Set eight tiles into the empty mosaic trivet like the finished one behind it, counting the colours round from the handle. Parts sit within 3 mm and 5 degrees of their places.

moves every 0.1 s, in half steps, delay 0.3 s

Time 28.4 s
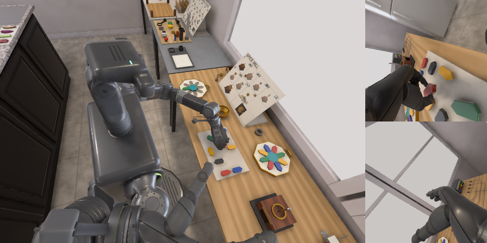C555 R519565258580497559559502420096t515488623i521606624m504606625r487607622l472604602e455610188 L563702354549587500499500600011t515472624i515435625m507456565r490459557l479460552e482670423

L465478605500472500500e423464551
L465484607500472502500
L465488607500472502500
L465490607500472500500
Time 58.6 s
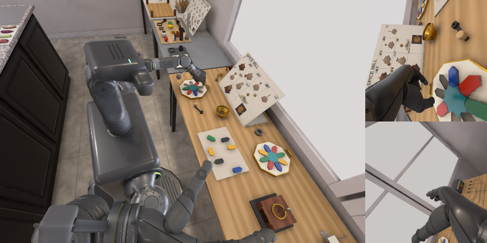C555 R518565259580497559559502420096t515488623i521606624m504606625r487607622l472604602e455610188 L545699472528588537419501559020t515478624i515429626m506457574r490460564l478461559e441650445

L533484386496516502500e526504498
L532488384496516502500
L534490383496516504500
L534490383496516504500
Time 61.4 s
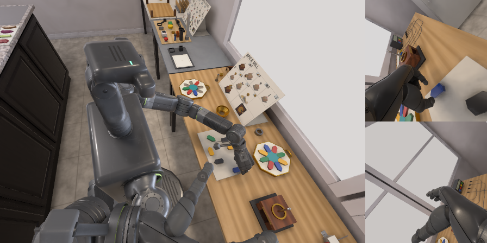C555 R519565258580497559559502420096t515488623i521606624m504606625r487607622l472604602e455610188 L585705321528596507476500597020t515478624i515429626m506456574r490460566l479461560e509666391

hold
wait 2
L500500504
L500500506
hold
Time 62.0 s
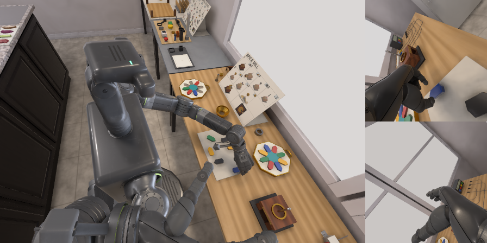C555 R519565258580497559559502420096t515488623i521606624m504606625r487607622l472604602e455610188 L585706321528596507476500597020t515478624i515429626m506456574r490460566l479461560e509666390

hold
hold
L502508502
L502518504
L502528502
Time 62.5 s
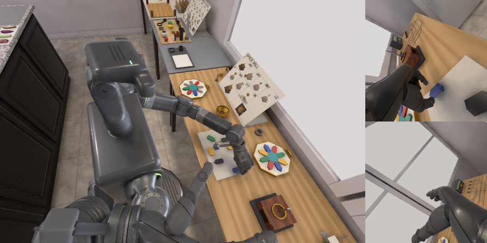C555 R519565258580497559559502420096t515488623i521606624m504606625r487607622l472604602e455610188 L584706321528596507476500597020t515478624i515429626m506456574r490460566l479461560e508666391

L502530502t500497500i500504500
L500524502t500491500i500506500
L500514502498502500500t500489500i500506500
L500506502t500495500i500506500
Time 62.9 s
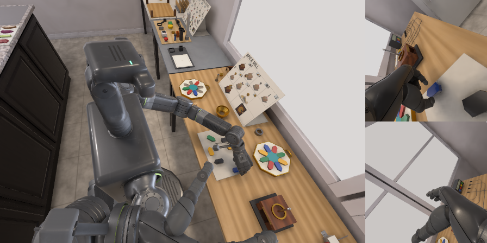C555 R519565258580497559559502420096t515488623i521606624m504606625r487607622l472604602e455610188 L585710321528596507476500597019t515477624i515429626m506456574r490460566l479461560e508668390

Lt500499499i500504499
Lt501494498i501508498m500500499r500500499l500500499
Lt501489496i502512496m500500497r500500497l500500497
Lt501487496i502513496l501500497
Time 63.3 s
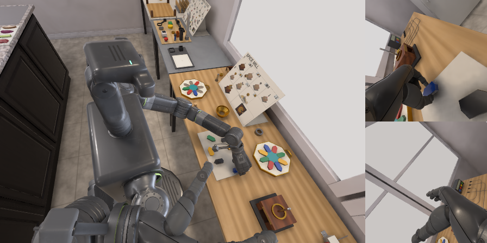C555 R519565258580497559559502420096t515488623i521606624m504606625r487607622l472604602e455610188 L585712321528596506477501597011t515472624i515434626m506456574r490460566l479461559e507669389

L500494504m500500497r500500497
L500484506m500500497r500500497l501499497
L497466516500496500500m500500497
L492448533500492500500m500500497r500500497l500500498
L484440557500484500500m500500497r500499497l500500498
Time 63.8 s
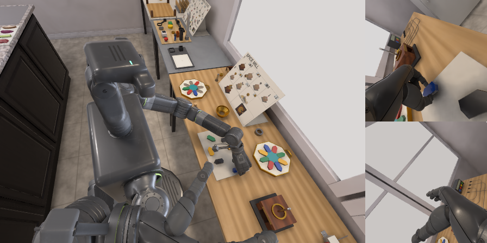C555 R519565258580497559559502420096t515488623i521606624m504606625r487607622l472604602e455610188 L585712321528596506477500597010t515471624i515435625m507456570r490460562l479461557e507669389

L475442582500478500500
L469452600500474500500m500500497r500499498l500499498
L467460606500472500500
L467470608500472502500
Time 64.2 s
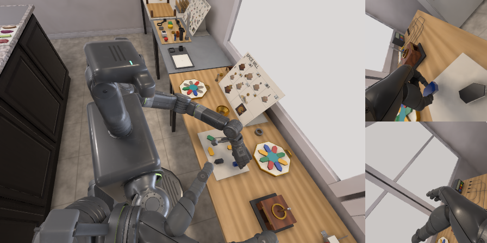C555 R519565258580497559559502420096t515488623i521606624m504606625r487607622l472604602e455610188 L582702329528596509469500595011t515471624i515435625m507456566r490460559l479460553e506667396

L467476610500472502500m500499498r499499499l500499499e447488574
L467480612500470502500
L465482615500470500500
L465488615500470500500t502488497r500498499
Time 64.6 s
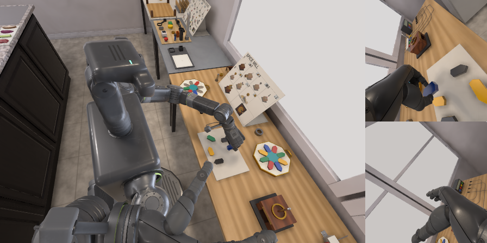C555 R519565258580497559559502420096t515488623i521606624m504606625r487607622l472604602e455610188 L574694353525596514450500586011t515471624i515435625m507456563r490459557l479459552e494665415

L463490615500470502500
L465492613500470502500
L465494613500470502500
L467496614500470500500
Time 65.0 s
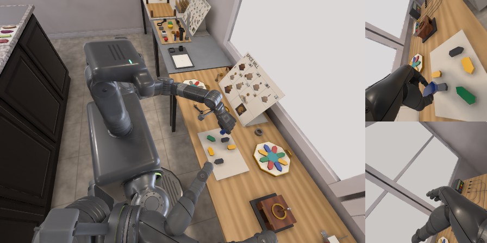C555 R519565258580497559559502420096t515488623i521606624m504606625r487607622l472604602e455610188 L568691372523596519435501576011t515471624i515435625m507455562r490457556l478458551e484664425

L465498615500470500500
L467500612500470500500
L467502612500470502500
L467502614502470502500
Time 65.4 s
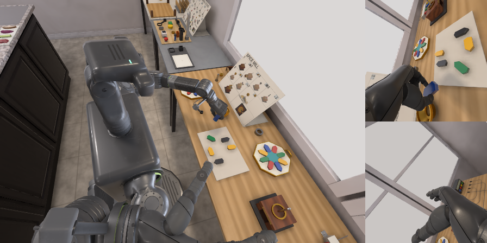C555 R519565258580497559559502420096t515488623i521606624m504606625r487607622l472604602e455610188 L560690395518596523420501561011t516471624i515435625m507455562r490457556l478458551e470661435

L465504613502470500500
L465506615502470500500
L465506615500470500500
L467508612500470502500
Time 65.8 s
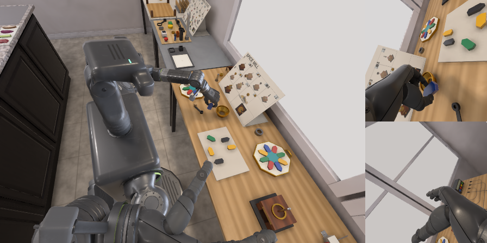C555 R519565259580497559559502420096t515488623i521606624m504606625r487607622l472604602e455610188 L553690417513596526410500543011t516471624i515435625m507455562r490457556l478458551e456657441

L467510612500470500500
L467514612500470500500e459470511
L465514615500470500500
L467516610502472502500
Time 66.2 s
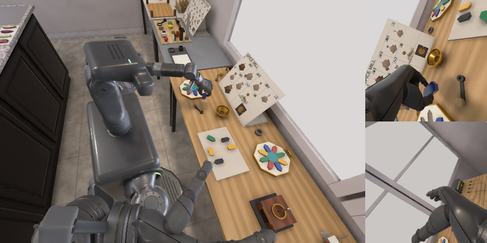C555 R519565259580497559559502420096t515488623i521606624m504606625r487607622l472604602e455610188 L546692440507596528403500524011t516471624i515435625m507455562r490457556l478458551e445652445

L467520612502470502500
L467522610502470500500
L467528608500470500500
L471534600500474500500
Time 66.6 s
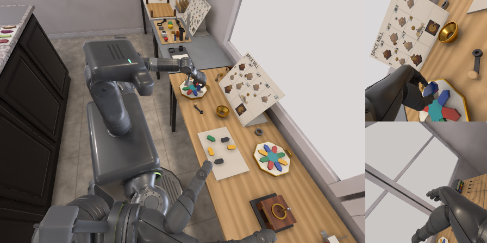C555 R519565259580497559559502420096t515488623i521606624m504606625r487607622l472604602e455610188 L538696465500596529400500501011t516471624i515435625m507455562r490457556l478458551e437647446

L478538586500478500500t500487497
L484536559502484500500
L492532533502490500500
L497522512
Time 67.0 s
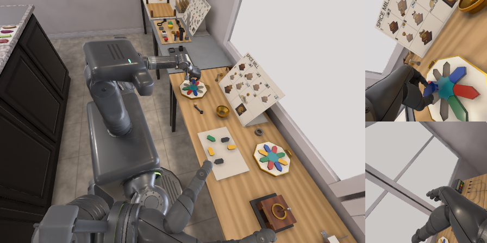C555 R519565259580497559559502420096t515488623i521606624m504606625r487607622l472604602e455610188 L532701484495596528401500484011t516471624i515435625m507455562r490457556l478458551e436647446

hold
L502500500
hold
hold
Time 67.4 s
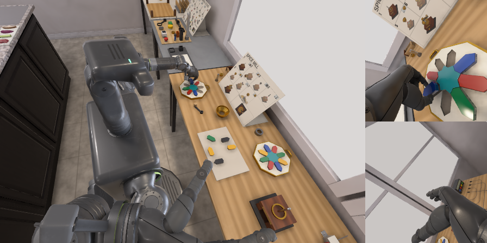C555 R519565259580497559559502420096t515488623i521606624m504606625r487607622l472604602e455610188 L529707490494596528402500478011t515471624i515435625m507455562r490457556l478458551e437650446

hold
hold
L504498496
hold
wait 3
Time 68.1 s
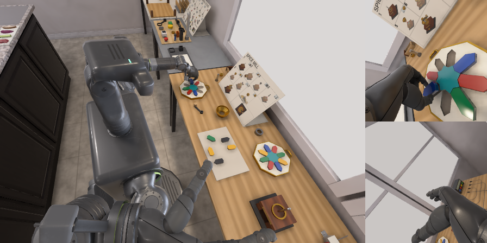C555 R519565259580497559559502420096t515488623i521606624m504606625r487607622l472604602e455610188 L530707490494596529402500478011t515471624i515435625m507455562r490457556l478458551e437650446

L504500500
hold
L502504500
L502508500
L502512498
L504510498
L502510498
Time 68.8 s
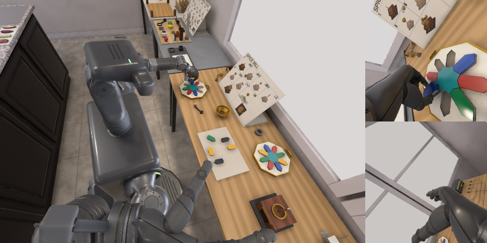C555 R519565259580497559559502420096t515488623i521606624m504606625r487607622l472604602e455610188 L530707490494596529402500478011t515471624i515435625m507455562r490457556l478458551e437650445

L502510498
L502508498
hold
hold
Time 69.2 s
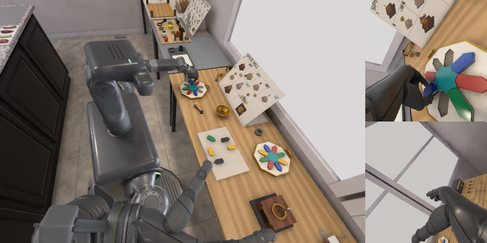C555 R519565259580497559559502420096t515488623i521606624m504606625r487607622l472604602e455610188 L530710490494596529402500478011t515471624i515435625m507455562r490457556l478458551e438651445

Lt501490497i501510497
L502498500t501496499i501504499
Lt500501500i500499500
Lt500501500i500499500
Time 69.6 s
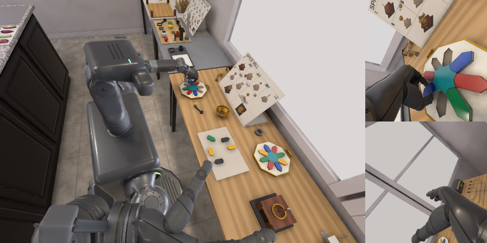C555 R519565259580497559559502420096t515488623i521606624m504606625r487607622l472604602e455610188 L530711490494596529402500478011t515471624i515435625m507455562r490457556l478458551e438651445

Lt500502500i500498500
Lt500502500i500498500
Lt500504500i500496500m500500501r500501501l500500501
Lm500501505r500502503
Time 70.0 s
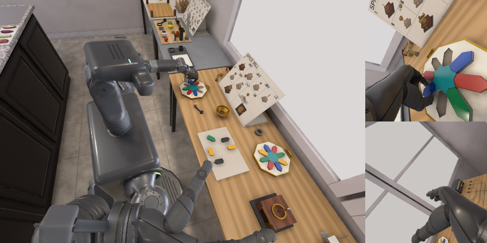C555 R519565259580497559559502420096t515488623i521606624m504606625r487607622l472604602e455610188 L530711490494596529402500478014t515473624i515433625m507455562r490457556l478458551e438651445

L502494498500498500500m500502507r500503504l501502505
L504484496m500502508r500501506l500501503
L507468486498496500500m500500506r500501504l501503504
L516454469494490498500m500499504l501502503
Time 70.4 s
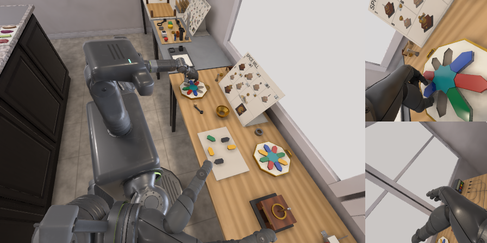C555 R519565259580497559559502420096t515488623i521606624m504606625r487607622l472604602e455610188 L530710489494596529403500478019t515477624i515429625m507456567r490459559l478459553e438651445

L526446444490482499500m500500502r500500502l501501503
L537448419486474497500m499500502r500500502
L544456401486468495500r500500502
L545466393484464493500r500500502l500499501
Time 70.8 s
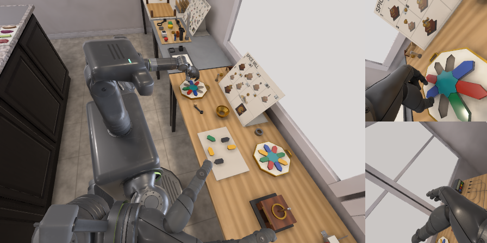C555 R518565259580497559559502420096t515488623i521606624m504606625r487607622l472604602e455610188 L531704485493596526404500473019t515477624i515429625m507457573r490460563l479462557e437650446

L545474393483464491500e542522491
L545480393483464491500
L545484393485464491500
L545488391485464489500
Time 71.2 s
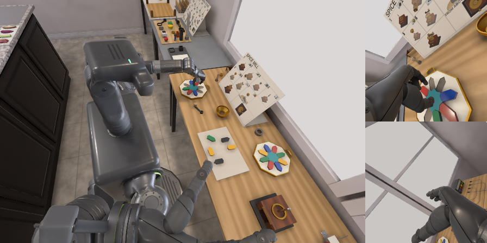C555 R519565259580497559559502420096t515488623i521606624m504606625r487607622l472604602e455610188 L539696466493599514412500453019t515477624i515429625m506457574r490460566l479461559e442652445

L545490391485466487500
L543494393485466487500
L543496391487464487500
L545498389487464487500e577540451
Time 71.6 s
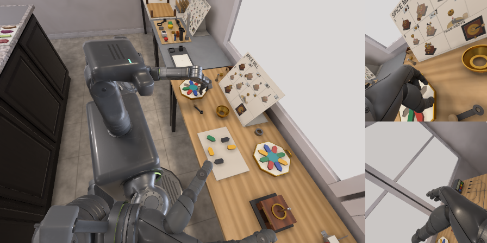C555 R519565259581497559559502420096t515488623i521606624m504606625r487607622l472604602e455610188 L548693444498600503426501433019t515477624i515429625m506457574r490460566l479461559e453659441

L545500391489464485500e577536445
L543502391491464485500
L543506389491464485500
L543508391491464485500
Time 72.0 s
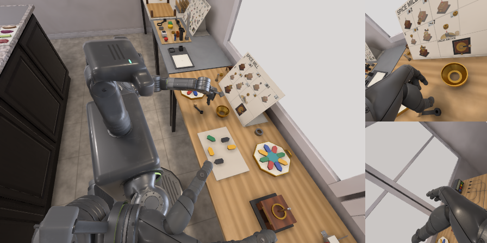C555 R519565259580497559559502420096t515488623i521606624m504606625r487607622l472604602e455610188 L558692419510599494447500415019t515477624i515429625m506457574r490460566l479461559e470669430

L543510391493464482500
L541510389495464482500e566522407
L541514389497466482500e562516404
L543516391497466482500e557512398
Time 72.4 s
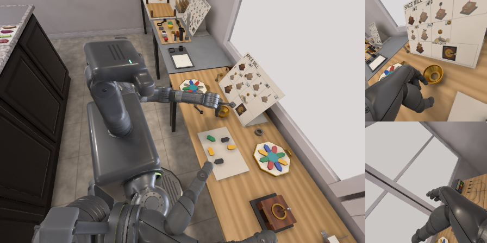C555 R519565258581497559559502420096t515488623i521606624m504606625r487607622l472604602e455610188 L565693399521597492467500406019t515477624i515429625m506457574r490460566l479461559e482675418

L543520391497464482500e553510388
L541524391499464482500e547504385
L537530397501468482500e541494395
L532534412501472484500e537482417
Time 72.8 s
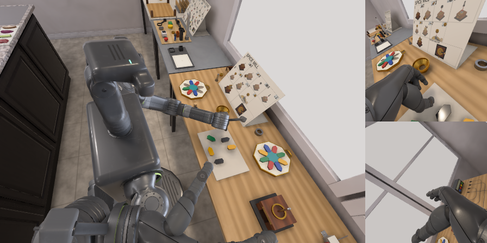C555 R519565258581497559559502420096t515488623i521606624m504606625r487607622l472604602e455610188 L574696377535594497491500400019t515477624i515429625m506457574r490460566l479461559e494679399

L526534438499480488500e531476446
L516530465500488494500e518484469
L507522486e509492485
L502512498
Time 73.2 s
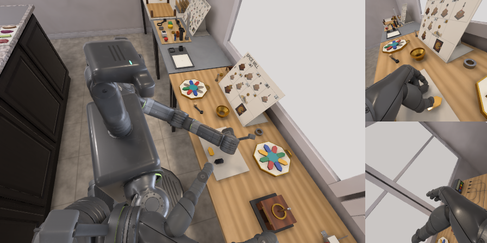C555 R519565258581497559559502420096t515488623i521606624m504606625r487607622l472604602e455610188 L582703356546589507514501401019t515477624i515429625m506457574r490460566l479461559e504676376

L500504502498500500500
hold
hold
hold
